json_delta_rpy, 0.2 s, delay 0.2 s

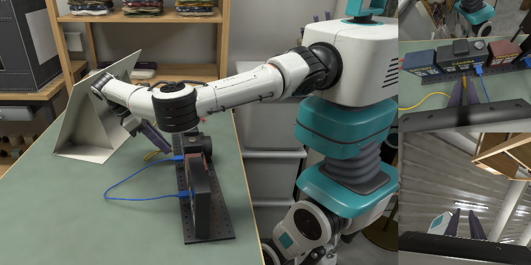R 285 -131 406, 16 36 92, 62 69 -38, 26. L 315 468 60, -24 -53 -81, -91 42 0, 11. Base. Camera -362 783 549, 73 -47 -51, -54 -84 1

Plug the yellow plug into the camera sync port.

{"left": {"position": {"x": -5.0, "y": -5.4, "z": 0.2}, "rotation": {"roll": 0.1, "pitch": 0.0, "yaw": 0.2}, "grip": 0.00}}
